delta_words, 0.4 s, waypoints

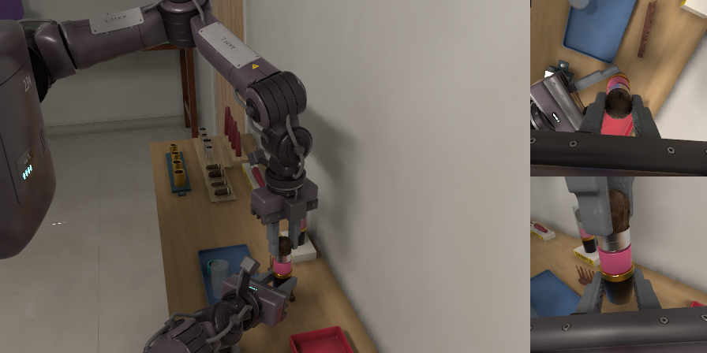R 34 613 726, 51 24 82, 85 0 -53, 34. L 36 534 729, 0 100 0, 86 0 50, 31. Base. Camera 718, 0 47 88, 100 0 0

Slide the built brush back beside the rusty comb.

R right 0 ccw 7 close 9 L right 0 cw 41 close 6 B500500500
